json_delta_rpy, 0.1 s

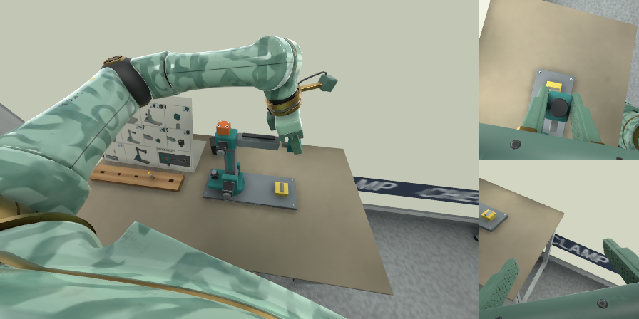R 290 -471 353, 77 40 -50, 61 -69 38, 110. L 447 -9 275, 10 -42 -90, -97 -23 -1, 27. Base. Head 21 52. Camera 125 27 580, 57 22 -79, 36 -93 0

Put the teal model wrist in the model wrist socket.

{"left": {"position": {"x": -1.1, "y": 1.5, "z": 1.4}, "rotation": {"roll": -0.2, "pitch": 0.5, "yaw": 0.0}, "grip": 0.19}}
